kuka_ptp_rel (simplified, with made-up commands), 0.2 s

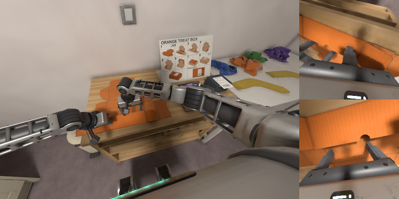R joints 57 8 -76 73 53 -86 62, 469 -4 15, 8 0 -100, 1 100 0, 100. L joints 61 52 -94 115 48 -47 73, 406 120 33, 32 -36 -88, 9 93 -35, 0. Torso joints 398. Base. Head -15 50. Camera 110 -20 517, 62 -17 -76, -26 -97 0

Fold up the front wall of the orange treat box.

R: PTP_REL {A1 -0.01, A2 0.11, A3 -0.02, A4 0.35, A5 -0.07, A6 -0.10, A7 0.21}
R: GRIP(100.0)
L: PTP_REL {A1 -0.04, A2 0.12, A3 0.03, A4 0.25, A5 -0.21, A6 -0.06, A7 0.16}
